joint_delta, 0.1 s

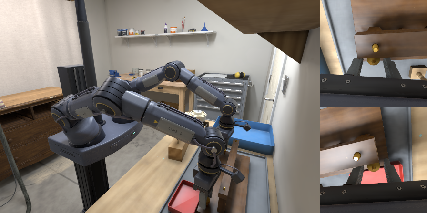R joints 2 68 14 53 -37 66 -151, 645 -152 57, 0 0 -100, -15 -99 0, 42. L joints -12 69 -25 52 3 62 172, 648 177 57, 0 0 -100, -15 -99 0, 42. Torso joints 581. Base. Camera 722 -597 542, -46 82 -33, 88 48 -1

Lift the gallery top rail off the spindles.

R488465505497512540510500 L486464498497494542483500 B500500500
